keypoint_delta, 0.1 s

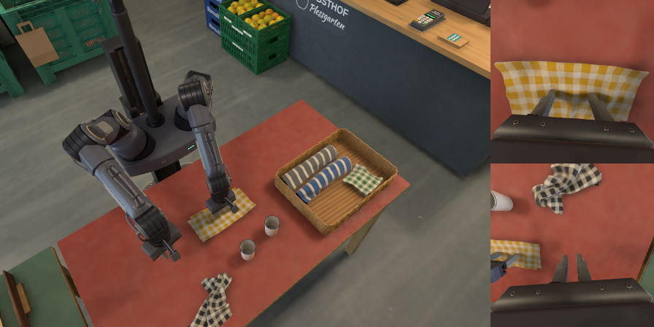R -263 1024 395, 0 100 1, -68 1 -73, 16. L -107 1194 631, 0 100 0, -80 0 -60, 66. Base. Camera 1216, -1 80 59, 100 1 0

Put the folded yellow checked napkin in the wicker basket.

L500503501499499500499500500 B500500500
